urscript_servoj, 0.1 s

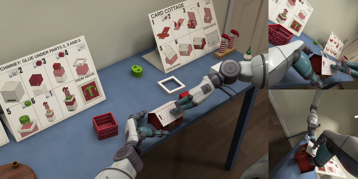R joints 78 60 -67 109 128 -32 -108, 677 -106 84, 53 48 -70, -32 88 36, 23, tips 21 28 153, 22 89 155, 9 54 89. L joints 71 49 -73 105 0 -6 136, 703 -2 41, 2 -95 -30, -100 -2 0, 119, tips 21 14 152, 30 -125 155, 6 -130 155. Torso joints 432. Base. Camera -2 645 1021, 60 -47 -64, -61 -79 0
servoj([1.3530, 1.0422, -1.1763, 1.9041, 2.2385, -0.5519, -1.8937]) # right
rq_move(206) # right
set_thumb([0.021, 0.028, 0.153]) # right
set_index([0.022, 0.089, 0.155]) # right
set_middle([0.009, 0.054, 0.089]) # right
servoj([1.2371, 0.8533, -1.2777, 1.8399, -0.0046, -0.0974, 2.3810]) # left
rq_move(0) # left
set_thumb([0.021, 0.014, 0.152]) # left
set_index([0.030, -0.125, 0.155]) # left
set_middle([0.006, -0.130, 0.155]) # left
set_torso([0.432])
set_base([0.000, 0.000, 0.0000])

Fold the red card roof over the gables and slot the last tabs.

servoj([1.3540, 1.0413, -1.1779, 1.9036, 2.2363, -0.5513, -1.8920]) # right
rq_move(212) # right
set_thumb([0.021, 0.029, 0.153]) # right
set_index([0.022, 0.087, 0.154]) # right
servoj([1.2176, 0.8125, -1.2656, 1.8327, -0.0124, -0.1308, 2.3644]) # left
set_index([0.031, -0.130, 0.154]) # left
set_middle([0.006, -0.131, 0.155]) # left
set_base([0.000, 0.000, -0.0001])
